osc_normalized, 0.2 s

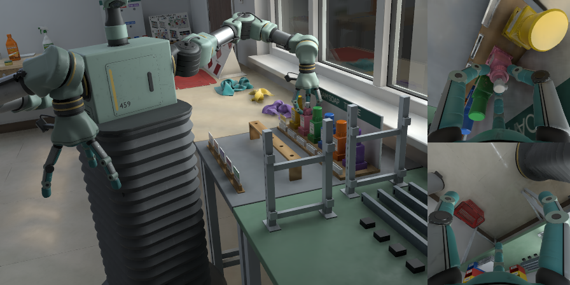R 436 -284 238, 0 0 -100, 0 100 0, 142, tips 0 -82 147, 71 41 147, -71 41 147. L 171 658 98, 0 0 -100, -65 76 0, 36, tips 0 26 147, 23 -13 147, -23 -13 147. Base. Camera 1283 -484 620, -79 50 -37, 56 82 -9

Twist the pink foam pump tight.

[0.000, 0.000, 0.000, 0.000, 0.000, 0.000, -1.00, 0.000, 0.000, 0.000, 0.000, 0.000, 0.000, 0.000, 0.000, 0.000, 0.000, 0.000, 0.000, 0.000, 0.000, 0.000, 0.59, 0.000, 0.009, 0.001, -0.016, 0.014, 0.000, 0.021, 0.009, 0.000, 0.000, 0.000, 0.000]
